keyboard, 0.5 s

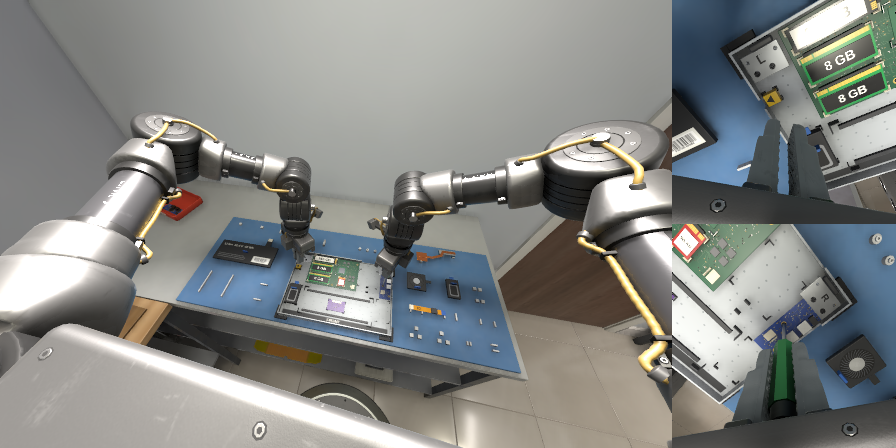R 151 575 335, 0 100 0, 63 0 78, 16. L -117 592 395, -8 99 -6, 61 0 -79, 9. Base. Head 14 48. Camera 691, 0 74 67, 100 0 0

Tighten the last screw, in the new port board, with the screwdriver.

R> d1 e59 x16
